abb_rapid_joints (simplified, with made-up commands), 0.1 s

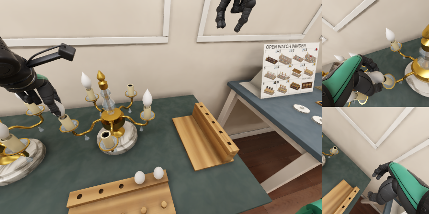R joints 137 62 -92 85 97 -86 13, 537 -330 464, 1 1 -100, 98 20 1, 44, tips 15 17 124, 24 76 125, 6 76 125, -10 40 66, -21 39 60. L joints 102 57 -81 119 61 -94 83, 517 204 251, 1 -3 -100, -91 -42 1, 33, tips 15 -22 124, 24 -70 126, 6 -71 126, -10 -40 66, -21 -39 59. Torso joints 219. Base. Head -14 32. Camera 155 -23 518, 73 -21 -65, -24 -97 4
T_ROB_R: MoveAbsJ [136.8,62.4,-91.8,85.2,97.2,-86.5,13.5], v10, fine, tool0;
T_ROB_R: g_MoveTo 43.7;
T_ROB_R: Set_thumb [14.6,17.5,124.1];
T_ROB_R: Set_index [23.7,76.1,125.3];
T_ROB_R: Set_middle [5.9,76.2,125.0];
T_ROB_R: Set_ring [-9.9,40.0,66.0];
T_ROB_R: Set_little [-21.4,38.7,59.7];
T_ROB_L: MoveAbsJ [102.2,57.3,-81.2,118.5,60.5,-94.1,82.6], v10, fine, tool0;
T_ROB_L: g_MoveTo 33.2;
T_ROB_L: Set_thumb [15.0,-22.4,124.3];
T_ROB_L: Set_index [24.2,-70.4,125.6];
T_ROB_L: Set_middle [6.5,-70.7,125.9];
T_ROB_L: Set_ring [-9.8,-40.0,65.8];
T_ROB_L: Set_little [-20.9,-39.3,59.3];
Set_torso [219.0];
Set_base [0.0,0.0,0.0];
Set_head [-14.4,31.9];

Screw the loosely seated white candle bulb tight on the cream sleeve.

T_ROB_R: g_MoveTo 44.3;
T_ROB_R: Set_thumb [14.7,17.3,124.1];
T_ROB_R: Set_index [23.3,76.9,125.2];
T_ROB_R: Set_middle [5.9,76.3,125.0];
T_ROB_R: Set_little [-21.2,38.7,59.8];
T_ROB_L: MoveAbsJ [101.9,58.5,-80.9,119.1,60.9,-92.1,79.6], v50, fine, tool0;
T_ROB_L: g_MoveTo 30.2;
T_ROB_L: Set_thumb [15.0,-23.4,124.3];
T_ROB_L: Set_index [23.2,-69.4,125.6];
T_ROB_L: Set_middle [6.5,-69.7,124.9];
T_ROB_L: Set_little [-21.5,-39.3,58.7];
Set_base [0.0,-0.1,0.0];
